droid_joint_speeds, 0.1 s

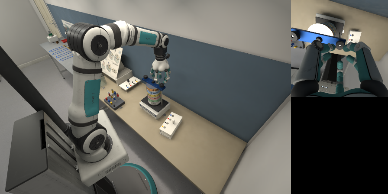R joints -20 19 96 0 65 139, 562 186 1151, 0 0 -100, -48 -88 0, 45, tips 0 -31 146, 27 -8 145, 17 24 145, -16 26 146, -24 -20 144. Torso joints 751. Base. Camera 139 -398 1696, 33 64 -69, 85 -53 -9

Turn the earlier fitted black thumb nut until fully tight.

[-0.03, -0.30, 0.24, 0.00, 0.07, 0.03, 0.57, 0.000, -0.018, -0.001, 0.023, -0.006, 0.000, 0.009, 0.016, 0.002, -0.012, 0.015, 0.001, -0.021, 0.001, 0.000, 0.000, 0.000, 0.000, 0.00]
